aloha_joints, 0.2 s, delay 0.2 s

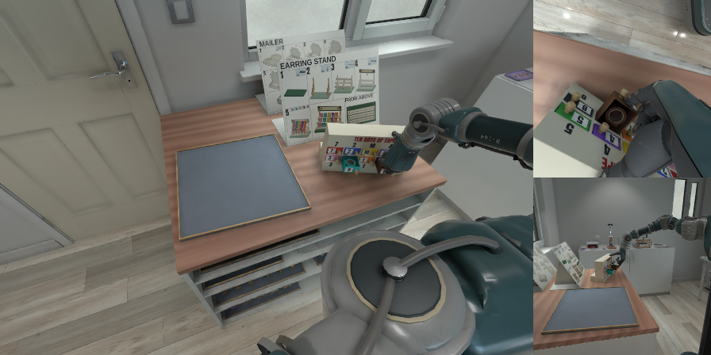R joints 77 129 -99 97 -92 51 25, 153 -720 938, 49 -67 -55, -32 45 -83, 70, tips 15 -11 123, 15 105 124, 6 43 74, -10 40 66, -22 39 59. Torso joints 701. Base. Head -50 48. Camera 99 -64 1421, 43 -51 -74, -77 -64 0
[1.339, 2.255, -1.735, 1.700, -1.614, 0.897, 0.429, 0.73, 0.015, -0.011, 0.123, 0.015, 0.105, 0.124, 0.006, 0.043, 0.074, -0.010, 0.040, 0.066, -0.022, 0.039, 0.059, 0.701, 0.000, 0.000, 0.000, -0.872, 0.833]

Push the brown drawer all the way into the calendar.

[1.348, 2.260, -1.765, 1.713, -1.656, 0.841, 0.457, 0.56, 0.017, 0.018, 0.127, 0.015, 0.095, 0.127, 0.006, 0.043, 0.074, -0.010, 0.040, 0.066, -0.021, 0.039, 0.059, 0.701, 0.000, 0.000, 0.000, -0.872, 0.833]
